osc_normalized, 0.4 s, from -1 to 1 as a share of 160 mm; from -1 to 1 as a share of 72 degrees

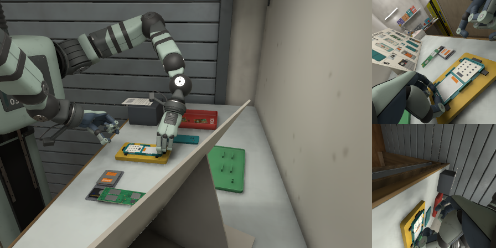R 334 85 55, 74 21 -64, -28 96 -1, 28, tips 13 11 90, 13 67 92, 5 37 62, -8 34 55. L 460 131 20, -16 -6 -99, -29 96 -1, 7, tips 14 -25 91, 15 -54 92, 5 -37 62, -8 -34 55. Base. Camera 773 -390 376, -37 83 -41, 91 41 1

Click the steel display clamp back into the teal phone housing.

[-0.002, 0.000, 0.000, 0.000, 0.000, 0.000, 0.30, 0.000, 0.000, 0.000, 0.000, 0.000, 0.000, 0.000, 0.000, 0.000, 0.000, 0.000, 0.000, 0.012, -0.002, 0.019, 0.027, -0.186, 0.019, 0.88, 0.001, -0.017, -0.003, 0.000, 0.018, 0.000, 0.000, 0.000, 0.000, 0.000, 0.000, 0.000, 0.000, 0.000, 0.000]
